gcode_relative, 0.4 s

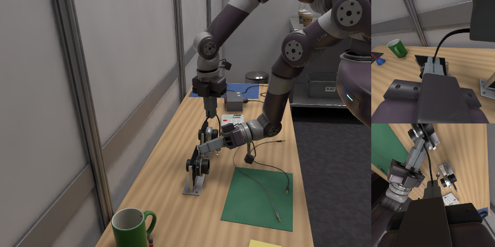R 526 -31 205, -3 -9 -99, 93 -38 0, 3. L 544 49 117, 90 38 -23, 27 -88 -40, 6. Base. Camera 397 925 632, 20 -88 -43, -98 -20 -5

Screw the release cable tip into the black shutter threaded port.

T1 G91 G1 X0.2 Y0.3 Z-0.1 A0.0 B0.0 C0.0 S0.0
T2 G91 G1 X0.4 Y3.0 Z1.1 A-2.0 B10.6 C-23.7 S0.0
